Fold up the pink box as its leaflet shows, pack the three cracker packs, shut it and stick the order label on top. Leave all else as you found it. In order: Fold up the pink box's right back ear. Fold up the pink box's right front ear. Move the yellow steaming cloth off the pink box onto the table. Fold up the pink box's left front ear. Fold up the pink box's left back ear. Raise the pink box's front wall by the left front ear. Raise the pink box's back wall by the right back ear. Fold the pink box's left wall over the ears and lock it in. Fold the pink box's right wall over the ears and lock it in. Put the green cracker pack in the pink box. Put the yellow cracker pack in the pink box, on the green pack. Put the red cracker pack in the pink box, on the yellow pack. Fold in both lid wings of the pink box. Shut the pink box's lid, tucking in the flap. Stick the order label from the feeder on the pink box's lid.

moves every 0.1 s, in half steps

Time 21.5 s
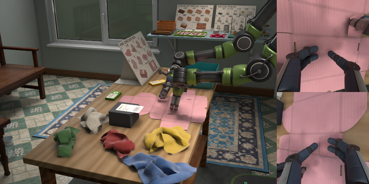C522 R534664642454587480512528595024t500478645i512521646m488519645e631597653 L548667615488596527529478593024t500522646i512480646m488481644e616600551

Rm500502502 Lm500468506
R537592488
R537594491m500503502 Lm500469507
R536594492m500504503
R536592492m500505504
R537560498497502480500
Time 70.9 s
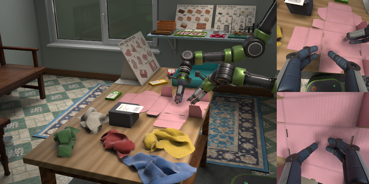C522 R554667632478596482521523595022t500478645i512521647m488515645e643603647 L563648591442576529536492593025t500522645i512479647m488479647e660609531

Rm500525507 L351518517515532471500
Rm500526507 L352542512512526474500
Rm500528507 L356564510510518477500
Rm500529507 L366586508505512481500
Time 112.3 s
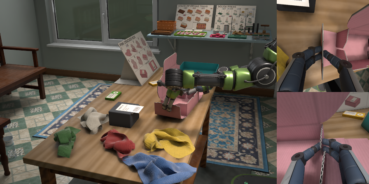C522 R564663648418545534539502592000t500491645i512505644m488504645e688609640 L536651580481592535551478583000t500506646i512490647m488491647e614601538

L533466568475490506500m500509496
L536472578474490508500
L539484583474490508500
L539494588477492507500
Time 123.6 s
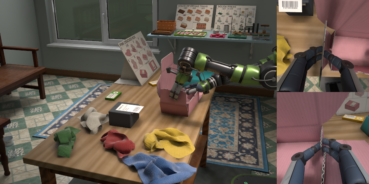C522 R564662648416541534538499593000t500491644i512505645m488504644e688609640 L544644590468594511541503591000t500507644i512494646m488494646e626605543

hold
L507512523494498498500
L516506542489496501500
L522506557485494503500
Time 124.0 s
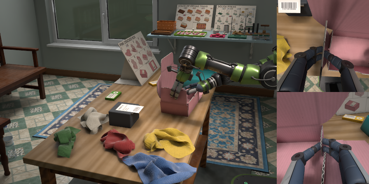C522 R564662648416541534538500593000t500491644i512505646m488504644e688609640 L545643593467594508540507592000t500507644i512494646m488494646e626605544

L522508560484494505500
L518512552484494505500
L514516541486494505500
L508516529
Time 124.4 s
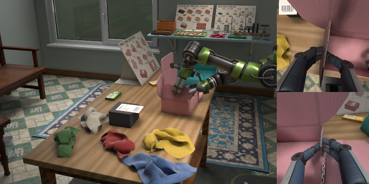C522 R564662648416541534538499593000t500491644i512505646m488504644e688609640 L548643600463593499536516592000t500507644i512495646m488493647e628605547

hold
L502516514497500498500
L500518510t500473483i500524486m500529483
hold
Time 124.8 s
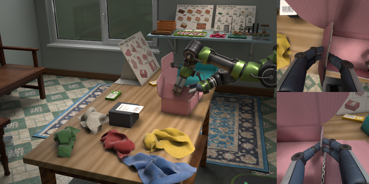C522 R564662648416541534537500593000t500491644i512505646m488504644e688609640 L548642601462592497536518592000t500508644i512495646m488493647e628605547

L500518507
L498516506501500496500t500479488i500518490m500523488
L498516503505502494500t500493497i500507497m500508497
L494516498510504493500t500501500i500499500m500499500
L493514492515506491500t500502500i500498500m500498500
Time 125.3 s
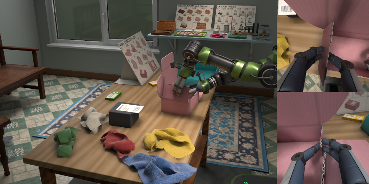C522 R564662648416542534538501593000t500491644i512505646m488504644e688609640 L548642601463593499536515592000t500510645i512494646m488492647e628605547

L492514491516506489500t500502499i500497500m500497500
L493512490517506488500t500503499i500496499m500497499
L492506491521508486500t500513500i500486500m500488499
L488490486525510484500t500522500i500479500m500478498
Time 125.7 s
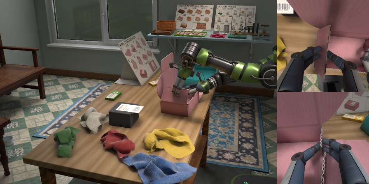C522 R564662648416541535538500592000t500491644i512505645m488504644e688609640 L548641599468594511541503591017t500518645i512486646m488483647e627605545

L483476477528512484500t500517501m500477498
L468478460527512488500t500509500m500487499
L453486443526510492500i500495500m500498500
L440498431522508497500m500503501
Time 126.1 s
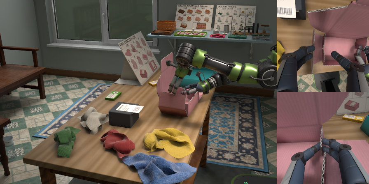C522 R564662648416541535538500592000t500491644i512505646m488504644e688609640 L544635593473593527546488588045t500531645i512471646m488467646e623605543

L437506424521506499500m500504501
L439516422515504497500
L441526422
L446534423
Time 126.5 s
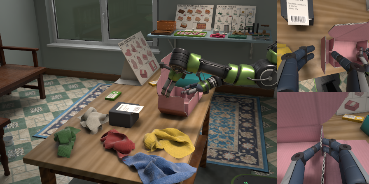C522 R564662648416541535538500592000t500491644i512505646m488504644e688609640 L536633583473590535548481586044t500531645i512471646m488470647e617603539

L450538427
L466538446
L479534469
hold
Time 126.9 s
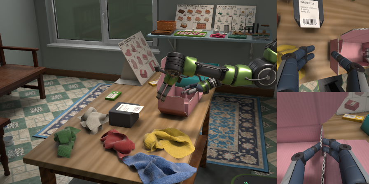C522 R564662648416541535538500592000t500491644i512505645m488504644e688609640 L530635573472589535548481586043t500531645i512470646m488470647e613601536

hold
hold
hold
L494566505511504496500
L491604508520508497500
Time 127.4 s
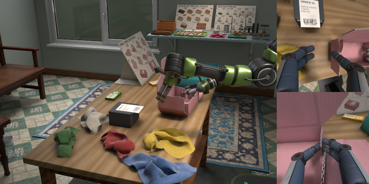C522 R564662648416541535538500592000t500491644i512505645m488504644e688609640 L529637573472589537549480585043t500531645i512470646m488470647e612601536

L496634515528512496500
L505642524530514490500
L521624544535516484500
L536602565540518478500
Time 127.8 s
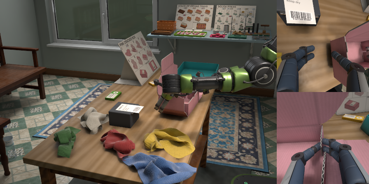C522 R564662648416541535538500592000t500491644i512505645m488504644e688609640 L529649577475581553556467576043t500531645i512470646m488470647e609599535

L548584582541520473500
L558580592539520472500
L559578594529516475500
L559580588520512480500
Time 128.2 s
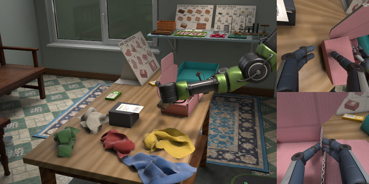C522 R564662648416541535538500592000t500491644i512505645m488504644e688609640 L533651589484571568561453563043t500531645i512470646m488470647e604596537

L553576579507504488500
L547574567496498492500t500500501
L539570550486490495500
L532564534480486497500t500501501
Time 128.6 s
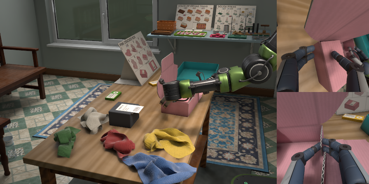C522 R564662648416541535538500592000t500491644i512505645m488504644e688609640 L538652601481570569563455563043t500531646i512470646m488470647e608598541

L525558524474484500500
L521552519473482502500
L516550515472482504500
L514548511474482505500
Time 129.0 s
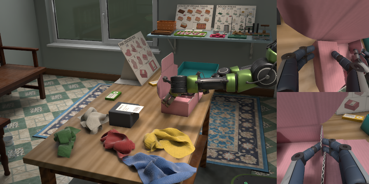C522 R564662648416541535538501592000t500491644i512505645m488504644e688609640 L539653604472576559559465572044t500532646i512470646m488470647e617602542

L511546509472482506500
L510544507474482508500t500499499
L508542506479486504500
hold
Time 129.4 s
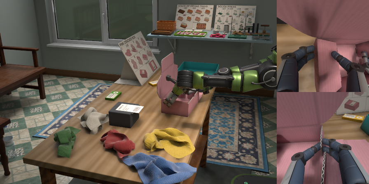C522 R564662648416541535538500592000t500491644i512505645m488504644e688609640 L541655605462581545554479582043t500531645i512470646m488470647e624605542

hold
hold
hold
L500532503
L500534503498498496500t500501500i500503500m500504500
